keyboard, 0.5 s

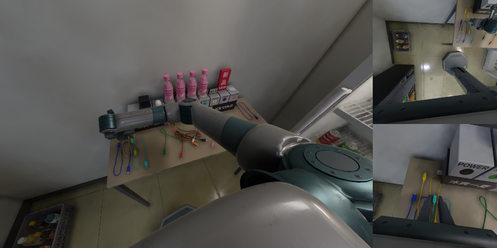R -343 624 425, -12 91 39, 95 0 31, 21. L -581 179 23, 8 99 -9, 88 -3 47, 128. Base. Head -27 50. Camera 684, 0 76 65, 100 0 0

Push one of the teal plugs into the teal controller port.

R> d2 f33 s1
